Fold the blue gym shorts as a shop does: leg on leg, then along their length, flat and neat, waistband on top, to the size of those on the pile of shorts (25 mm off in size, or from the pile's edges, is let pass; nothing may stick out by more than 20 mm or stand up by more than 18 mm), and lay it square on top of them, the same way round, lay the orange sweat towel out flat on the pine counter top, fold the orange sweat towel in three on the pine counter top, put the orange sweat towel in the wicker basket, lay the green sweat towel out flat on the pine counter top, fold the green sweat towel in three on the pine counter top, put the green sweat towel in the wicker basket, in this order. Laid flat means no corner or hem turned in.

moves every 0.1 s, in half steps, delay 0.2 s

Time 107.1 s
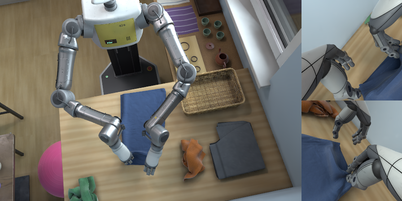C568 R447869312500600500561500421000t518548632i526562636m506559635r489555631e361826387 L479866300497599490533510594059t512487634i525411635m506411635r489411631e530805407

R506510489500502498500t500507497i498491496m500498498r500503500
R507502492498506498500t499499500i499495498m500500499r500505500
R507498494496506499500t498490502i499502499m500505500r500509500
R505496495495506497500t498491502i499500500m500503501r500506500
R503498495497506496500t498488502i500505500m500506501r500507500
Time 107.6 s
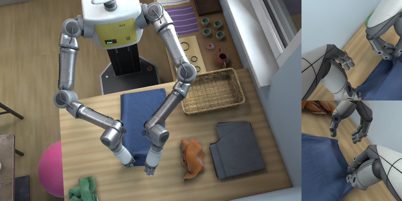C568 R449872308501600499560498420000t518545633i525561635m506560634r489559631e365827386 L479866300497599490533510594059t512487634i525411635m506411635r489411631e530805407

R503498495498506498500t499493501i500502501m500502501r500502500
R503498495498506498500t499493500i500505500m500504500r500505500
R503496495496506499500t500499500i500501500m500501500r500501500
R503498493496504499500t500498500i500504500m500504500r500504500
R505498493498504498500t500501500i500501500m500501500r500501500
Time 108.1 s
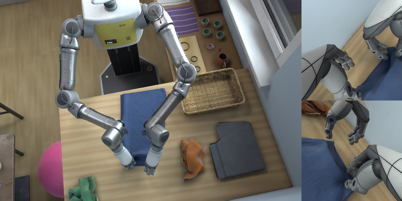C568 R450872306503600496555495417017t516533634i525566635m506566635r489567631e367828387 L479866300497599490533510594059t512487634i525411635m506411635r489411631e530805407

R504498491497506496500t500497500i500505500m500505500r500505500
R502496491495506497500t500500499i500501500m500501500r500501500
R502498491496506499500t499496499i500504500m500504500r500504500
R502498491498506498500t500499499i500501500m500501500r500501500
R504498491498506498500t499496500i500504500m500504500r500504500
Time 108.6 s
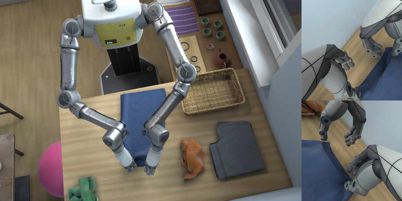C568 R451872303504600493551492415023t515530634i525570636m506570635r488570631e368829387 L479866300497599490533510594059t512487634i525411635m506411635r489411631e530805407

R504496489496506499500t500499500i500502500m500502500r500502500
R504496489496506499500t499496500i500505500m500505500r500505500
R503496487496504499500t500499500i500502500m500502500r500502500
R503496487496504499500t499496500i500505500m500504500r500505500
R503498487496506499500t500499500i500502500m500501500r500502500
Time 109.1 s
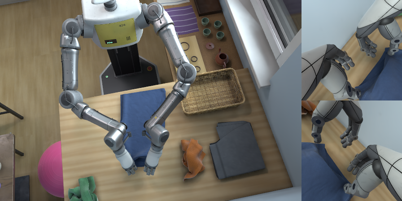C568 R452872300505599491546489412034t514524634i525574636m506575635r488575631e371829387 L479866300497599490533510594059t512487634i525411635m506411635r489411631e530805407

R503498487497506496500t499496499i500505500m500505500r500505500
R503496487497506496500t500500499i500501500m500502500r500501500
R501496485496506499500t500497499i500504500m500505500r500504500
R503496485496506499500t499495500i500506500m500506500r500506500
R502488491t499491500i500510500m500509500r500510500
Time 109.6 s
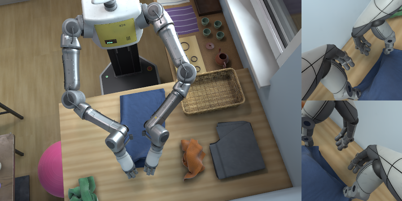C568 R453871296506599488542486410044t513519634i525579636m506579635r488580631e375829387 L479866300497599490533510594059t512487634i525411635m506411635r489411631e530805407

R500478500t498488500i500511500m500511500r500511500
R498472502t498488499i500509500m500509500r500509500
R498472502t499495500
R498482502t500501501
Rt501504501
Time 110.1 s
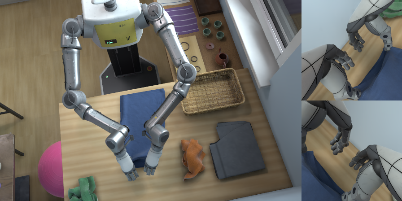C568 R454867294507599486540485409071t511505633i525592636m506592636r488593631e376828386 L479866300497599490533510594059t512487634i525411635m506411635r489411631e530805407

R500498502
hold
Ri500499500m500499500r500499500
R501498506t501503500i500496500m500495500r500495500 L502492510500498500500
R502498508502500502500t501507500i500492500m500492500r500492500 L506486519
R504496511505502503500t502510500i500490500m500489500r500489500 L513482532496496501500e533494513
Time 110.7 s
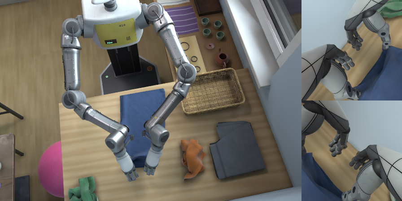C568 R454866294507599486540485410069t512508634i525593636m506593636r488594631e376827386 L479866300497599490533510594059t512487634i525411635m506411635r489411631e531805407

R508496517507504503500t502511500i500490500m500495500r500495500 L520478545496494501500
R510498520507504503500t501504500i500495500m500495500r500495500 L526474558495492503500
R509498523509504504500t500503500i500497500m500497500r500497500e515486495 L528472568495490503500
R511498524511504504500t500499500m500499500r500496500 L532470575494488501500
R511496524511504504500t500504499i500496499m500499499r500494500 L535470581494488501500
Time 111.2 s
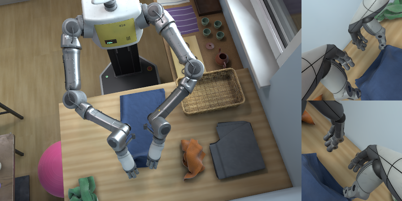C568 R455866297504599490538489408047t513519634i525581636m506583636r488584631e378826385 L483861309497599487529514595059t512487634i525411635m506411635r489411631e542804413

R512496526511504506500t500501500i500499500m500499500r500499500 L536470582492488502500
R512496526511506506500i500499500m500499500 L538472586492486502500
R513498524511506504500t500506500i500497500m500498500r500498500 L538474584494486501500e555496556
R511498522511504504500t500501500i500501500m500499500r500501500 L536476582495488503500
R508498519509504504500t500501500 L532478577495488503500
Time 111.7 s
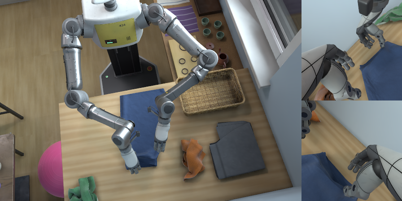C568 R459866304500600502534502406043t514520634i525579635m506580635r488580631e382823384 L494852332497597478515522596059t512487634i525411635m506411635r489411631e564806432

R506498517507502503500 L529482572494490501500
R505498513505502503500i500501500 L525484562496490501500
R502498510504502501500 L521490553498492500500
R498506511 L516496538498494498500
R494512511 L509500525
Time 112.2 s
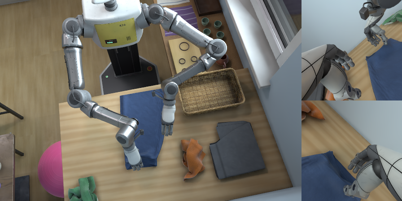C568 R461866308497600508531509405041t514522634i525580635m506579635r488580631e385822384 L501848348498596472506528596059t512487634i525411635m506411635r489411631e573806444

R494516511 L502500512500498500500
R497516513
R497512515
R493504518 L498498502
R494500520
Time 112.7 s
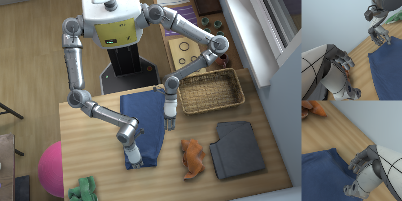C568 R461869310497600509531510405041t514522634i525580635m506579635r488580631e384825385 L504847354498596470503530595059t512487634i525411635m506411635r489411631e576806449

R494500522
R496500519
R496500519
R494500520
R494500520
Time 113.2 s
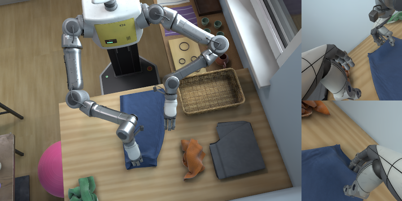C568 R460870315497600509531510405041t514522634i525580635m506579635r488580631e380828386 L504847354499596471503529596059t512487634i525411635m506411635r489411631e576806449

R494500520
R496500519
R496500519
R496500519
hold
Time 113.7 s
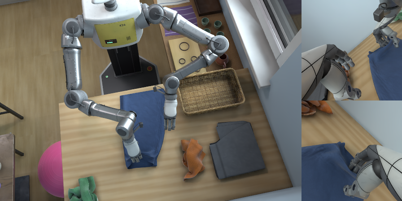C568 R459871320497600509531510405041t514522634i525580635m506579635r488580631e377831387 L504847354499596471503529596059t512487634i525411635m506411635r489411631e576806449

R497498505
hold
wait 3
R496498501 L496498501
hold
hold
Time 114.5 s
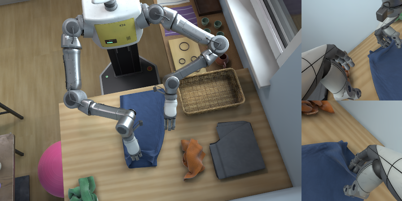C568 R459871322497600509531510405041t514522634i525580635m506579635r488580631e376831388 L504847354499596471503529596059t512487634i525411635m506411635r489411631e576806449

hold
R498502502496502499500
R498506502493504497500
R498510502493504497500
R498510502493504497500
R498510502491504498500
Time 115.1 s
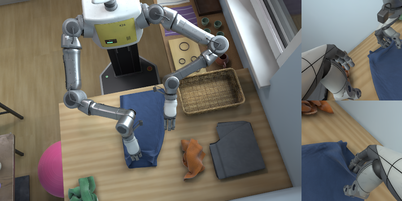C568 R459872322498600507529507405041t514522634i525580635m506579635r488580631e376832388 L504847354499596471503529596059t512487634i525411635m506411635r489411631e576806449

R498508502491504498500
R498508502493506497500
R498508502493504497500e500506502
R498506502496502499500
hold
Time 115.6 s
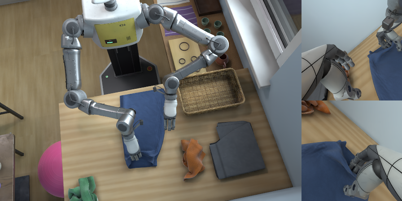C568 R459875322500600500525500403041t514522634i525580635m506579635r488580631e375836390 L504847354499596471503529596059t512487634i525411635m506411635r489411631e576806449

Rm500501500
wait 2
R498502502
R498504502
R498506502i500499500
hold
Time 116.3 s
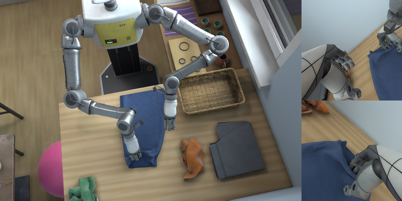C568 R459876322500600498525498403041t514522634i525580635m506579635r488580631e375836390 L504847354499596471503529596059t512487634i525411635m506411635r489411631e576806449

R498506500
Rt500499500m501502501
hold
Rt500498500i500502500m501504501r500502500
R498504500t499497500i500503500m500505501
R500504498
R499504496t499494500i500505500m500507501r500503500
R499504496t499496500m500505501r500502500
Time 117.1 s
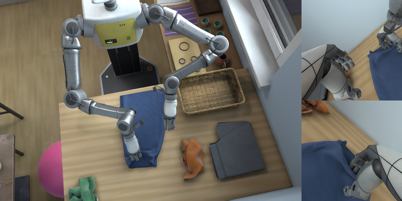C568 R459876321500600498525498403045t514520634i525581635m507581635r488582631e375836390 L504847354499596471503529596059t512487634i525411635m506411635r489411631e576806448

R499504496t499493500i500507500m500509500r500505500
Rt499495501i500505501m500506501r500502500
R499504496t499493500i500508500m499509500r500504500
R499504496i500505500r500502500
R497506496t499491499i500508499m499509500r500505500
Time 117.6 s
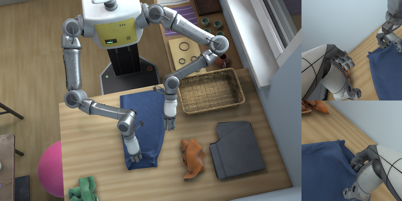C568 R460876320500600498525498403057t513515634i525588636m507588635r488586631e376836390 L504847354499596471503529596059t512487634i525411635m506411635r489411631e576806448

R497506496t499493500i500505500m500506501r500503500
Rt499491500i500507500m500508501r500505500
R500506498t499493500
R499506496t499492500i500507500m501509500r500505500
R499506496t499493500m501510500r500504500 L498498500
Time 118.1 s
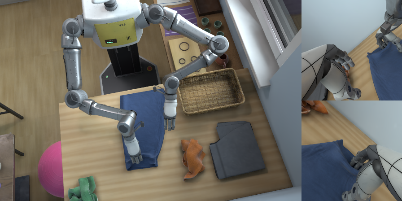C568 R460876319500600498524498403072t511506634i525596635m506594635r488593631e377836390 L504847354499596471503529596059t512487634i525411635m506411635r489411631e576806448

R499506496t499492499i500506499m501511500r500505500
R499506496t499493499i500506499m500510500r500505500
R499506496t499494499i500506499m500509500
R497506496t499494500i500506500m500509500r500505500
R497506496
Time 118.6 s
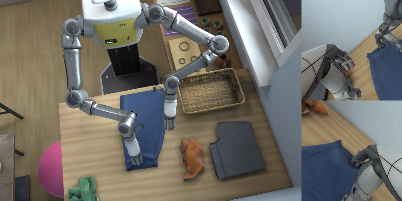C568 R460876317500600498524498403088t510498633i525603635m507603635r488599631e378835390 L504847354499596471503529596059t512487634i525411635m506411635r489411631e576806448

R497506495t499495500i500505500m500509500r501504500
R499506494m500509500
R499506496t499496499i501504500m500509500r500504500
R497506496
R497506496i500501500r500501500
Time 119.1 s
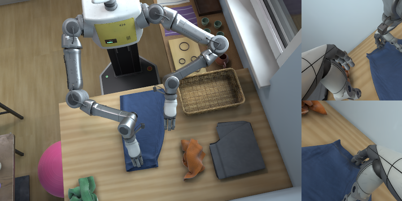C568 R461876316501600498525498403100t509493633i524609635m507610635r489604632e378835389 L504847354499596471503529596059t512487634i525411635m506411635r489411631e576806448

R499504496t500501500i500499500m500501500r500501500
R499506496t500500501m500500501r500503500
R499506494i500501501r500505500
hold
Rm500502500
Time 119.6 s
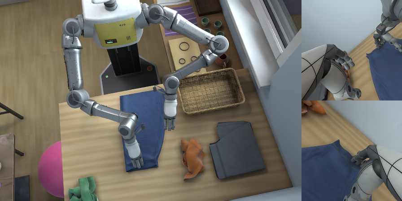C568 R461876315501600497525497403102t509491633i525609635m507609635r489608632e379834389 L504847354499596471503529596059t512487634i525411635m506411635r489411631e576806448

Rt500502501i500501500m500503500
hold
Rm500504500
Rt500502501
Rm500505500
